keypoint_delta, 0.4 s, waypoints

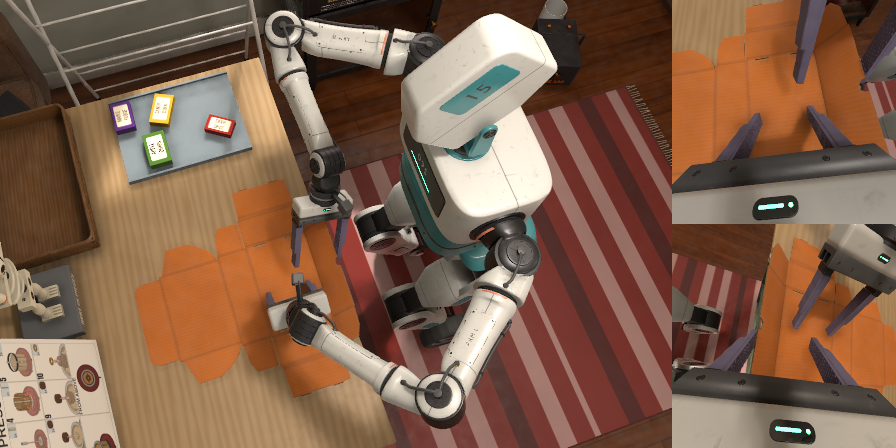R 8 1534 497, -8 83 -55, -91 -28 -30, 96. L -55 1568 420, -17 84 51, 95 0 32, 85. Base. Camera 1588, 3 93 35, 100 -4 0

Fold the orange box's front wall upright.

R443492478513481502569535522 L503507501505500499496500497 B500500500
